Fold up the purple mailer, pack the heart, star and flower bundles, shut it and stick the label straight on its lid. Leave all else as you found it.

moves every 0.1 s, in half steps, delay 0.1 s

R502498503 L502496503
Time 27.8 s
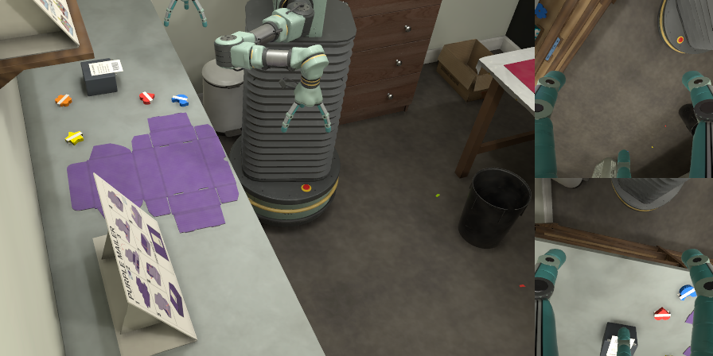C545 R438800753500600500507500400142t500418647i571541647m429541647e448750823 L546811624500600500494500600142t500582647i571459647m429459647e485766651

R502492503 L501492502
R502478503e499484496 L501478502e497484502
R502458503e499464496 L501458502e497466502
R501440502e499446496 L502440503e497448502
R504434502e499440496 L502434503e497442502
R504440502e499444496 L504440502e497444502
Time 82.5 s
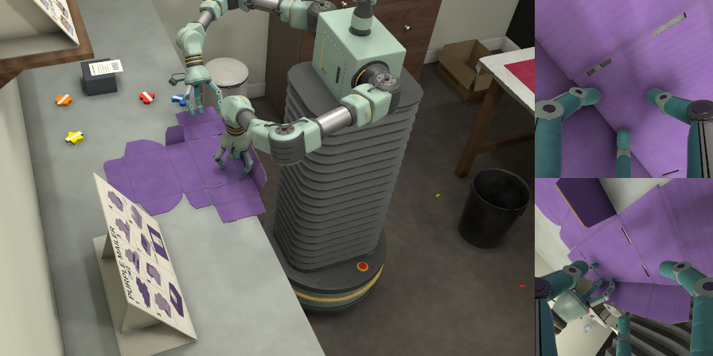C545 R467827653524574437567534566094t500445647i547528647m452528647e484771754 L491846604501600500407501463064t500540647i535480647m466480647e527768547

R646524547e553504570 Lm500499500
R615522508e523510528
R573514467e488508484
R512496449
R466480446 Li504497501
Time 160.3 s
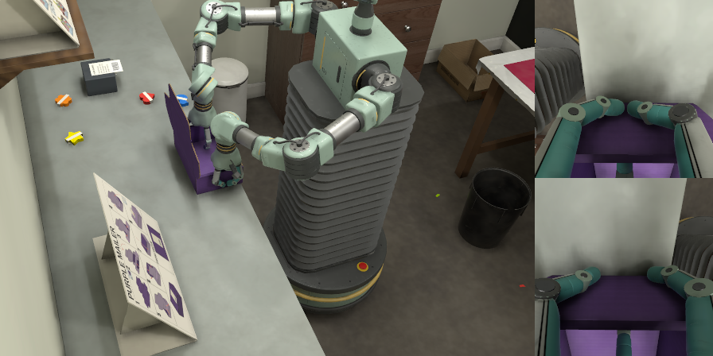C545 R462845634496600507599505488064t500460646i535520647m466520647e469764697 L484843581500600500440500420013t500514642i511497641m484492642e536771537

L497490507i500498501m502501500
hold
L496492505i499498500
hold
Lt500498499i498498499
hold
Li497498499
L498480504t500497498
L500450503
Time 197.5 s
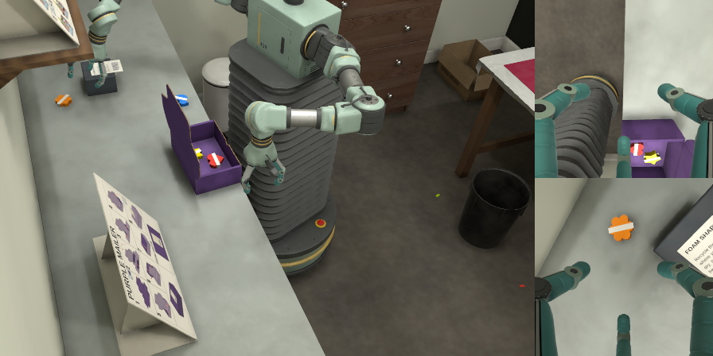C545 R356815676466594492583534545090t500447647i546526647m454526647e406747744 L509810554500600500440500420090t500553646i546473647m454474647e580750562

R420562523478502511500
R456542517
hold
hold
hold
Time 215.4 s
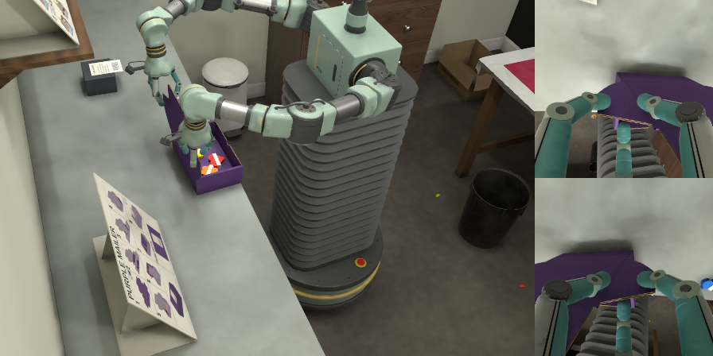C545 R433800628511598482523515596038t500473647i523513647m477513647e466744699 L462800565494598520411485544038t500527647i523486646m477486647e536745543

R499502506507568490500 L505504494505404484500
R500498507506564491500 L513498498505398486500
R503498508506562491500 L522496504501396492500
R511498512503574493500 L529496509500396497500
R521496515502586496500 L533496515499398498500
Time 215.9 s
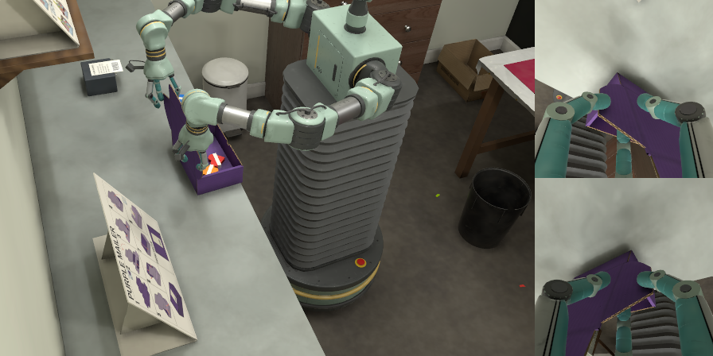C545 R432802629510598482561508579038t500473647i523513647m477513647e465745700 L463802564491598518401493487038t500527647i524487646m476486647e538747540

R529496516502596499500 L532496521500398500500
R533496515503600500500 L529496526499398498500
R534496510503600500500 L524496530499398498500i498496501m500504499
R535496504501602502500m499498499 L520496530499398498500i497496501m500505499
R536496499501602502500i496503500m499497499 L515498531497398500500i496496500
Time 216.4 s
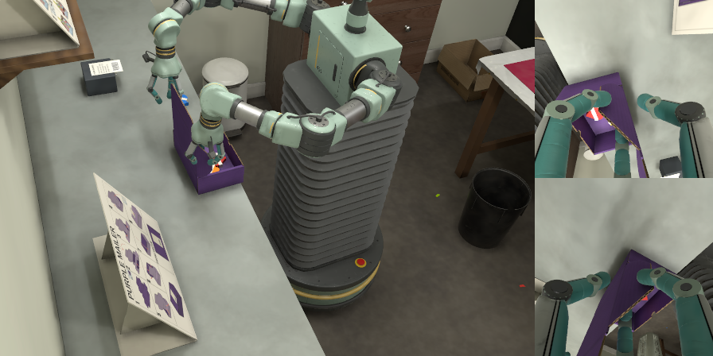C545 R436802632500598481595506531040t500473647i526511647m477515647e465745708 L468802567483598508430494429040t500527647i526489647m477484647e544748535

R538496495500602500500 L512498533497398500500i495496500
R536496491500602500500i495504499 L509498536497398500500i495496500m500503500
R535496487500600500500i495504499m500497500 L505498534497408500500i496496500
R533498484503600500500 L503498518500458500500m501502500
R529498482503592500500i496503500 L502498496501514502500i497497499
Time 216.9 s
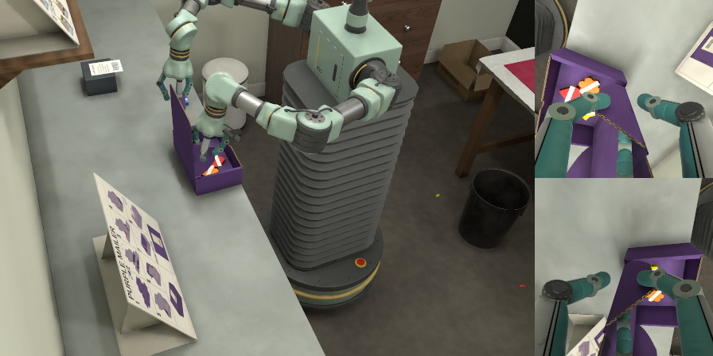C545 R442802631487598487592507461039t500473647i524513646m475513647e465744707 L470802573483598494492492401038t500527647i523486647m475488647e539747539

R514498492501544502500m502499500 L501498477503562500500m502500499
R500496503500486500500 L499498468503586500500i498499499
R485496513497440500500m502499499 L496498471501598502500
R476498518499414498500m502499499 L492492479498598501500i500499500m501500500
R475498516498404501500i499501499 L492472489497580502500i501500500m501499500
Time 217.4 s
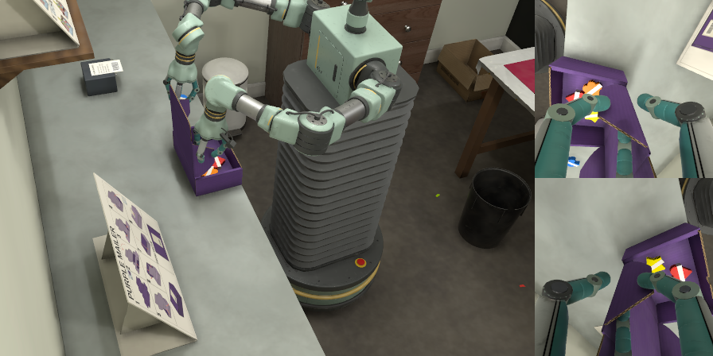C545 R443802630485598490585507447038t500473647i522515647m476513647e466743706 L469802569482598501460493409037t500527647i521485646m476488646e543747536

R475494510500402503500i499500499m502500499 L493448493497558502500
R482474506500420503500m502500499 L495428496497538502500i501501500m500499500
R491448501501442504500 L499424498497528502500
R496428501501460504500i501500500m501500500 L500440500i501501500
R500422500501472504500i501499500m500500501
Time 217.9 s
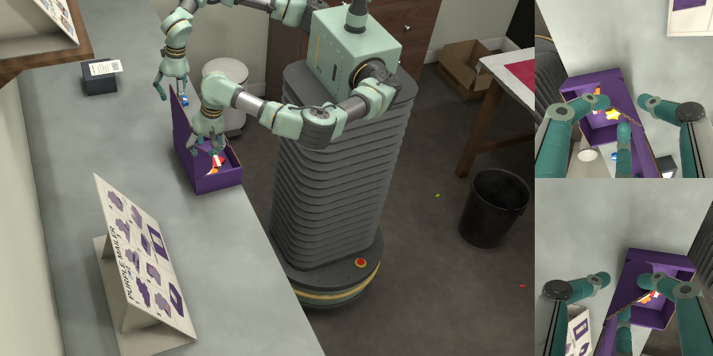C545 R439799632492598483600508501037t500473647i521515646m477513646e466743709 L467794568482598506428491431037t500527647i522485646m477487646e544742537

R500440500501482502500i502499501m499500501
hold
hold
L503496500
hold
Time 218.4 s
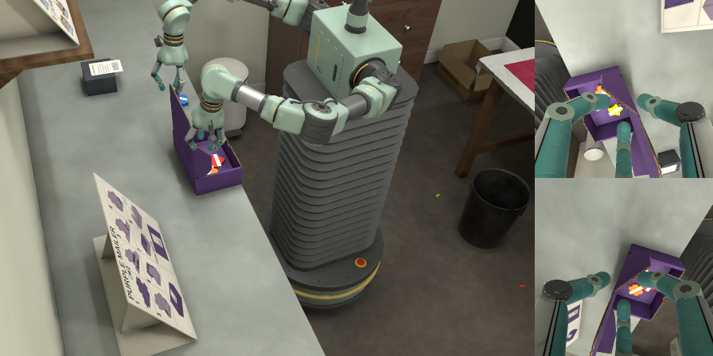C545 R439789631493598482599509513038t500473647i523514647m477513647e467737708 L467789568482598507425491435038t500527647i523486646m477487646e543740538

hold
hold
R497454512 L542500517t500496500i497502500m503502500
R492414520 L581504533t500493497i492505497m507504497
R491390519494506492500 L614506548500502500500t500497500i498502500m502501500
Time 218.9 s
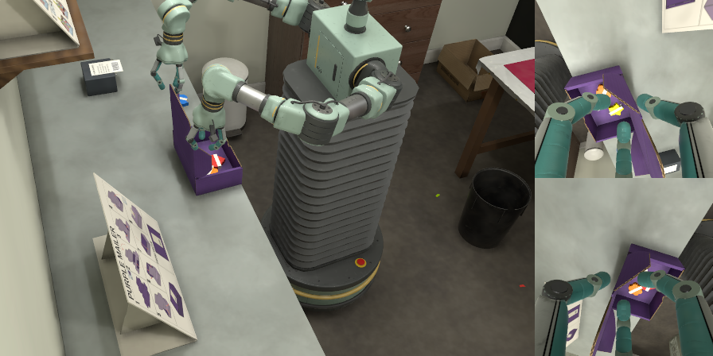C545 R438785632493598483599509513038t500473647i523514647m477513647e468734709 L471790569482598506425490434032t500524646i521488646m479488646e546740536

R497396507486514481500 L623512557503504500500t500493498i491505497m508505497
R501428482475528462500 L597536568512510503500t500487495i484509492m516509492
R505460459464538447500 L558564584521518505500t500498500i498501500m502501500
R505486442457546435500 L527588594527524507500t500506502i507496503m494496503
R506498434454550430500 L511598601531526509500
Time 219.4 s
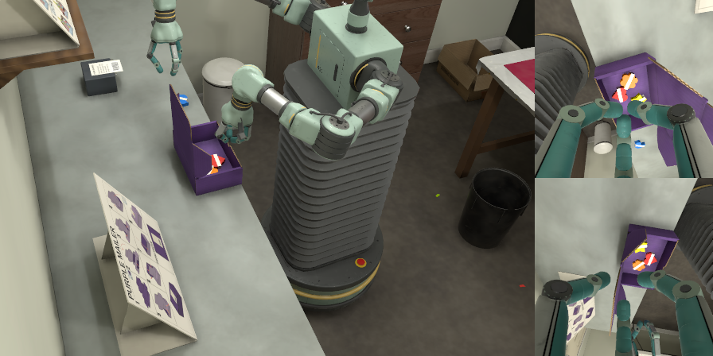C545 R438772630508595470600491499038t500473647i523514647m477513647e469731707 L487796581480597513422492438010t500515644i510494642m489494642e553744530

R509500434453552428500 L508600603534528510500i507496503m493496503
R515500435453552428500 L509598605534528510500
R517498435453552428500 L509596605534528513500
R517500438455550431500 L509594600533526511500
R511498455465538449500 L507570574524520510500
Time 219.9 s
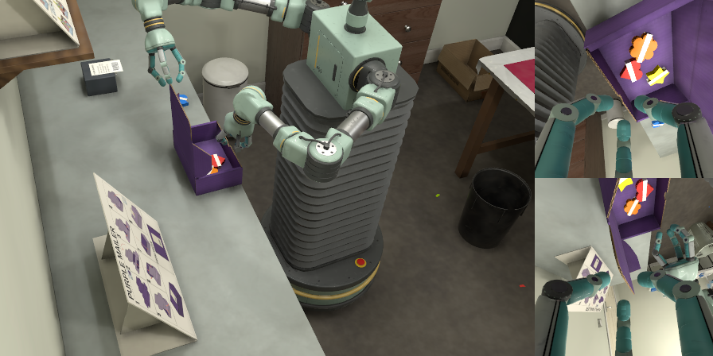C545 R441771614533567434577440478038t500473647i523514647m477513647e464751707 L488816602479590539411499454030t500523646i520488647m480488646e550767529

R506498474
R505496489489510485500
R505496496
hold
hold
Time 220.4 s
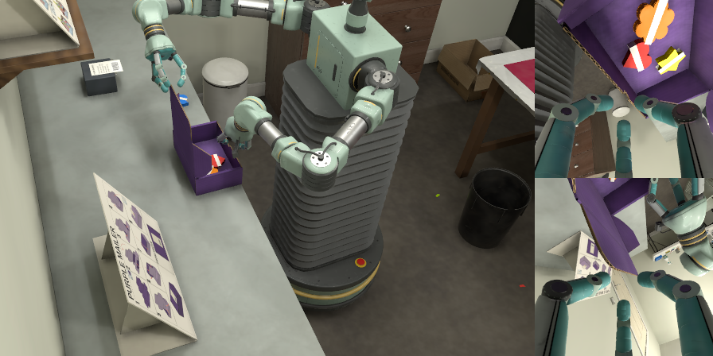C545 R441771611535556425565428477038t500473647i523514647m477513647e463757709 L489822608479587546409500459030t500523646i520488647m480488646e549774530

L501498502
L501498502
R504500499
L501498502
hold
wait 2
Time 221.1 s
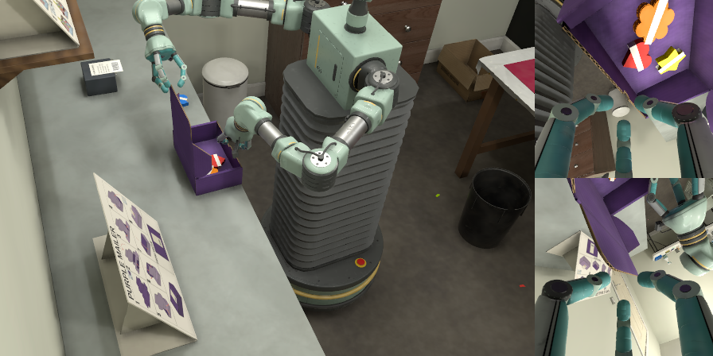C545 R441771610535556425565428477038t500473647i523514647m477513647e463757709 L488822608479587546409500459030t500523646i520488647m480488646e549774530

R506526495500502500500 L503522498500502500500t500496500i496503500m504502500
R511552492500504500500 L505548496
R513578488 L505570494500504500500t500496500i495503500m504502500
R515582489500502503500 L507574493500504500500t500496500i495503500m504503500
R510560490493490517500 L505556494500504500500t500496500i495503500m504503500
R507532493486478535500 Lt500496500i495503500m504503500
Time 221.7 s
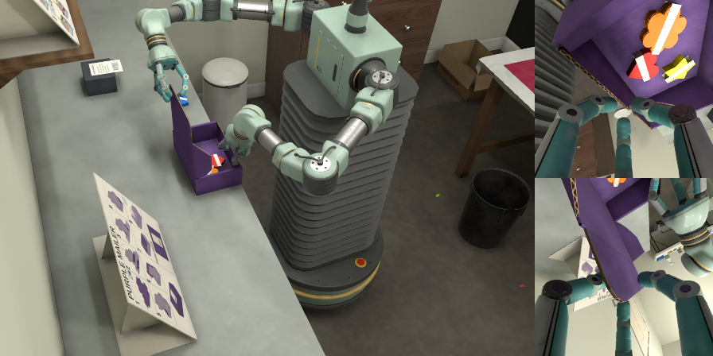C545 R443781609533556424565428476038t500473647i523514647m477513647e463763710 L489830607480587546408500460020t500519646i515491647m484491647e550779530

R503508493479466550500 Lt500496500i495503500m504502500
R501498494475460558500 Lt500496500i495503500m504502500
R499494496474456559500 Lt500496500i495503499m504502500
R499494496475456560500 Lt500496500i495503499m505503500
R507492500475466558500 Lt500501500i499501499m505503500
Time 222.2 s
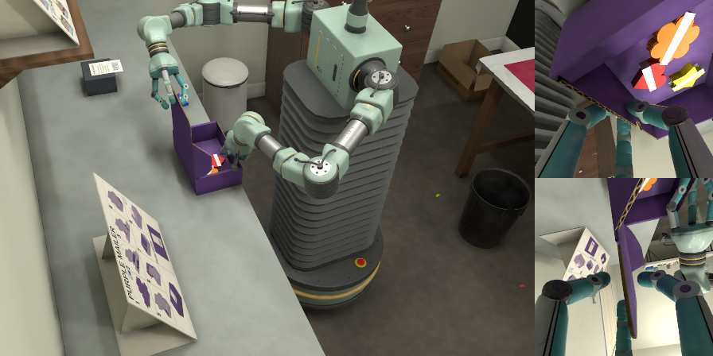C545 R443785607532556424588452502038t500473647i523514647m477513647e463766709 L489835607480587546408500461006t500512647i508495647m490494647e551781530

R515494504475476558500 Lt500501500m505503500
R521494509474486556500 Lt500497499i496503498m504502498
R524494510474490556500m500501500 Lt500490495i488507493m511506492
R523496511474492553500 Lt500484492i481511487m517510486
R520500508477490554500i500497499 Lt500483491i480512485m519511485
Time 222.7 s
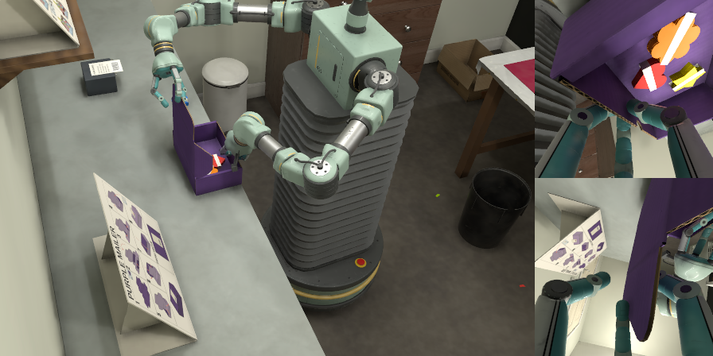C545 R445784608523554419597489520039t500473647i523516647m476512647e464770717 L489835607480587546408500461001t500511646i506497646m494496646e551781530

R517502507477490554500m502503500
R516504505477490554500i500495499 L503498500i481511486
R512506503479492552500i500494499
R508510501480492551500
R504514499480492551500
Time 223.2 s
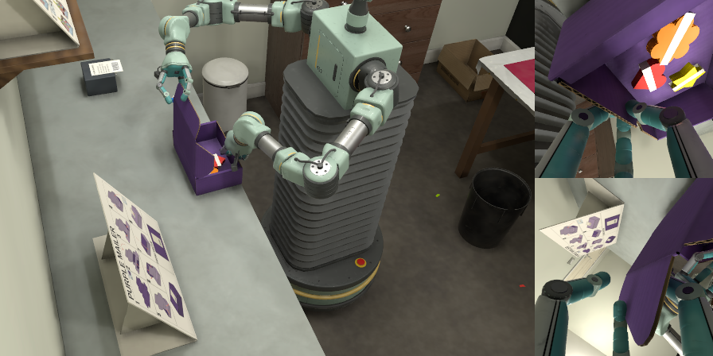C545 R447784608511548413595521524041t500473647i522519646m473509647e466774723 L489835607480587546408500461000t500511646i506497646m495497646e551781530

R502516499480492551500i501492500m506508499
R502520499482492550500i501491500m508509499
R500522497483494552500i502491500m509509499
R499522498483494552500i502491500
R499520498483494552500i502492500m509507499
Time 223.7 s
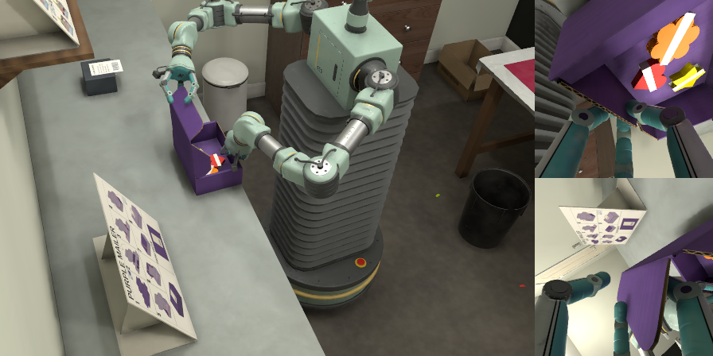C545 R447786608502539408581553524039t500473647i522515646m473512646e467780728 L489835607480587546408500461000t500511646i505497646m495497646e551781530

R496520498485494551500m508506499
R496520498485496551500
R494522499485496551500i500495499m507505499
R493524497484496553500
R494526499484496556500i499497499
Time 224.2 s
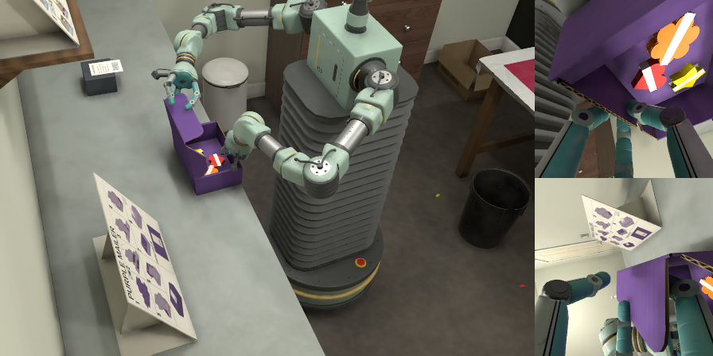C545 R446789607494528404559578519039t500473647i525511647m477515646e470786730 L489835607480587546408500461000t500511646i505497646m495497646e551781530

R496528498483498562500m506504499
R497530500483498565500i499498499
R496530498484498563500i499499499
R497524500487500547500i499500499
R497516500493500527500
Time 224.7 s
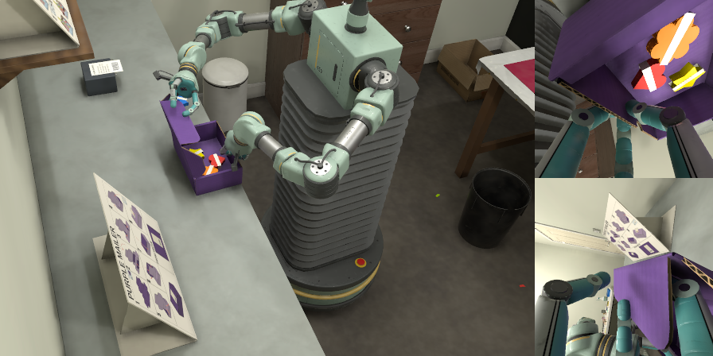C545 R445793607488514402524596510036t500473647i523511647m479513646e473794732 L489834607480587546408500461000t500511646i505497646m495497646e551781530

Ri500500499m502506500
Rm501507501
R501506502501500502500
Ri501500499m500508501
R503504500502500496500m499508501 Lt500488494i485508491m514508491
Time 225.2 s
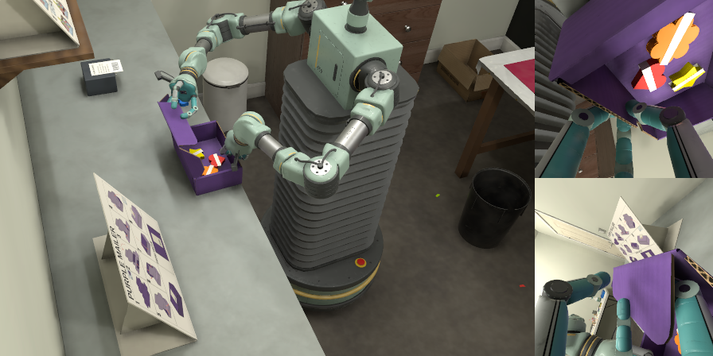C545 R445795607486508401512599507035t500473647i522512647m480512646e474797732 L489834607480586546408500461000t500511646i505497646m495497646e551781530

R504496502508500480500 Lt500496498i495503497m505503497
R504488502514500458500i502500500m498509501 Lt500501500i501500500m499500500
R504478502519502441500m498509501 Lt500502500i502499500m498499500
R504472502521502433500m497508501 Lt500503500i503499500m497499500
R503470500522504432500i502500501 Lt500504500i504498500m497498500
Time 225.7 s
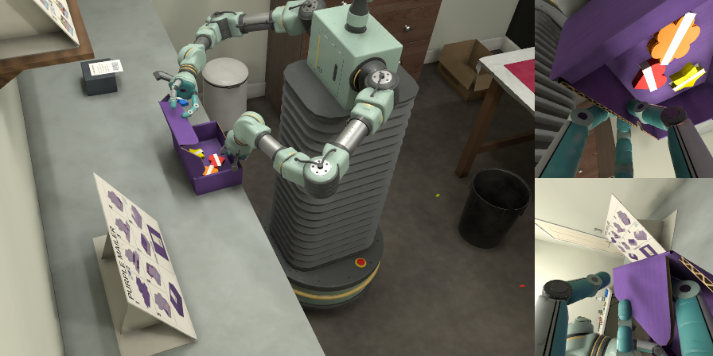C545 R445793607489517402532594513038t500473647i523513646m478516646e472792732 L489835607480587546408500461004t500513647i507496646m492496646e551781530

R503472500521506433500m498504501 Lt500512499i512493500m488493500
R504472499520506436500i500501500m500502500 Lt500522499i519489501m482489501
R503474500519506437500 L503490500t500525499i523487500m477487500
R503480500513508436500m501500500 L503452500t500515500i517490500m483490500
R501488502508512433500m501499500 L501416502i510494500
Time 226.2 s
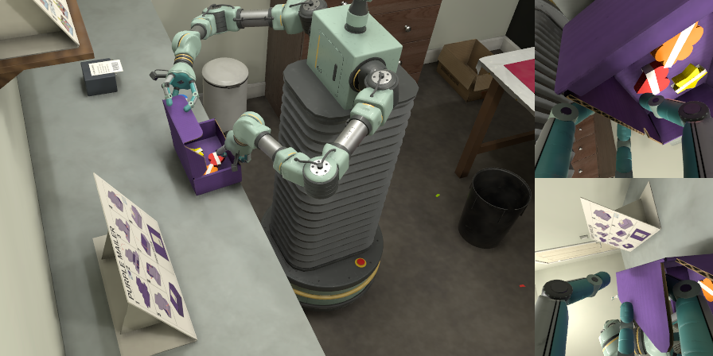C545 R445789607496531405565573521041t500473647i524513646m476519647e469785729 L489835607481587546408500461043t500534646i524487647m477487647e551781530

R500494503501516430500m502498500 L501416502t500500501
R500496503500518428500m501496500 L502442503
R500498503498518430500m500496500 Lt500499500
R500500503498518430500m500496500
R500500503498518430500
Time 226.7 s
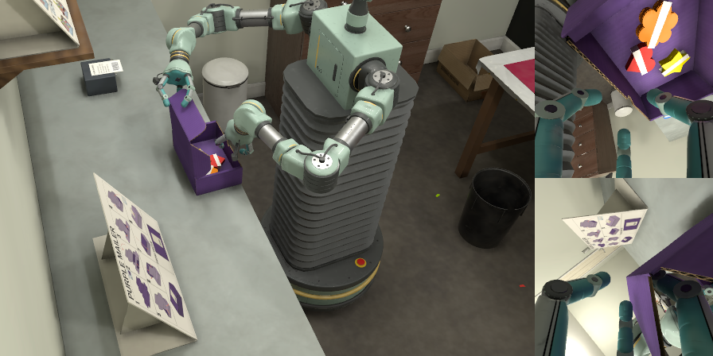C545 R445788608502534406592536515039t500473647i524514646m477516647e468785727 L489823607480587546408500461062t500540647i533481647m467481646e550775530

R503496508498518432500
R512480526498514450500
R522462548
R531446566
R535442571
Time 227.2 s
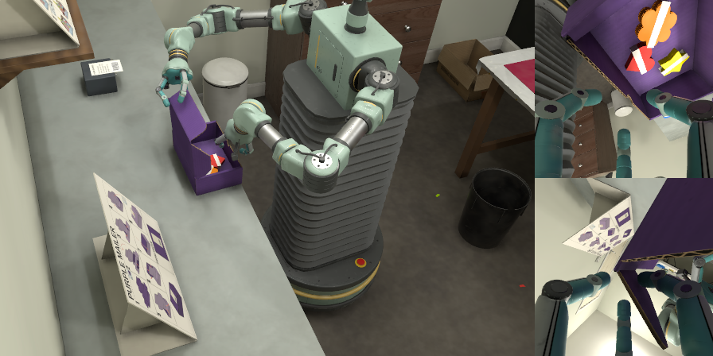C545 R446786612505532405600497504038t500473647i524514646m477513647e470785732 L489823607480587546408500461061t500539646i533481647m467481646e550775530

R528454556
hold
L502498499
hold
hold
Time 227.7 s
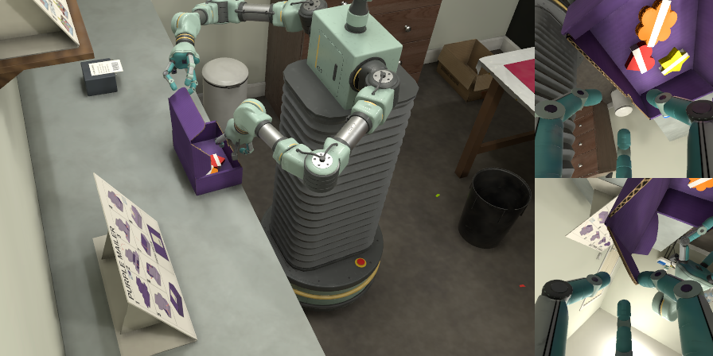C545 R450779620505531405600496504038t500473647i524514646m477513647e471782739 L489823607480587546408500461061t500539646i533481647m467481646e550775530

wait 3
R503496500
L504496499
hold
R503496500
hold
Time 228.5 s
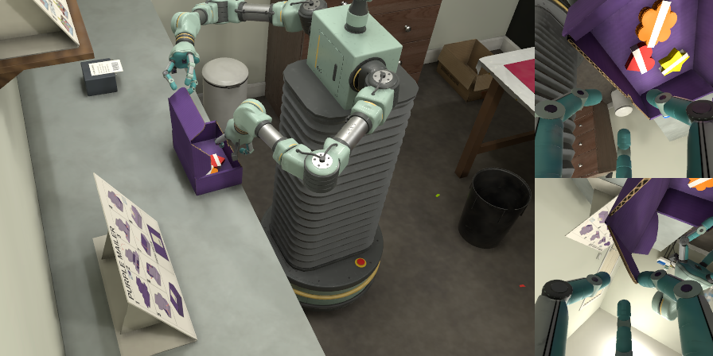C545 R450779620505531405600496504038t500473647i524514646m477513647e471782739 L489823607480587546408500461061t500539646i533481647m467481646e550775530

R503496500
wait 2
R487478537t500492500i507504500m492504500 L509470469t500509500i508495500m492495500
R471464563504498502500t500483500i517510500m485508500 L516440437t500517500i515491500m485491500
R458476558523486511500t500476500i522513500m479512500 L522412408t500524500i521488500m479488500
R454500526544472520500t500474500i523513500m476514500 L526402397t500526500i524486500m476486500
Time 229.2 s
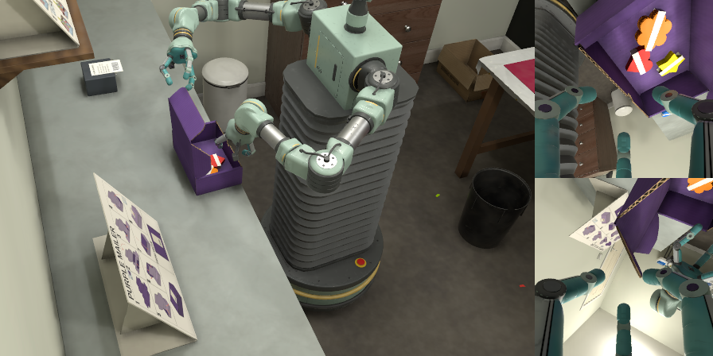C545 R446776627506534406600497505067t500458647i537521647m465520647e472779742 L491817600480587546408500461091t500554647i546474647m454474647e555771526

R451526491563462526500t500473500i523513500m475515500 L527400391t500522501i522487500m478487500
R450540472573456529500t500473500i523513500m475515499 L522398390
R450544465578454532500t500483500i518510500m482511499 L506394396502500503500t500509499i507496499
R455542469575456532500t500489499i510506499 L491388405504500505500
R470526480555468524500t500494499 L476384413506500508500
